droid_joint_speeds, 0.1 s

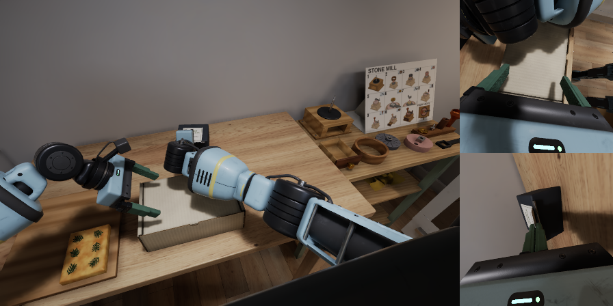R joints 64 -3 -59 49 -14 -61 165, 702 -57 92, 85 -22 -48, -46 12 -88, 0. L joints 68 37 -64 96 92 -65 -44, 470 67 140, 2 -66 -75, -100 3 -5, 104. Torso joints 514. Base. Camera 96 -24 585, 71 -21 -68, -28 -96 0

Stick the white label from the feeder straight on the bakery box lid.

[0.00, 0.01, 0.00, 0.02, 0.00, -0.01, 0.00, 1.00, 0.10, -0.24, 0.11, -0.56, 0.23, -0.15, -0.31, 0.05, -0.001, 0.000, 0.000, 0.00]
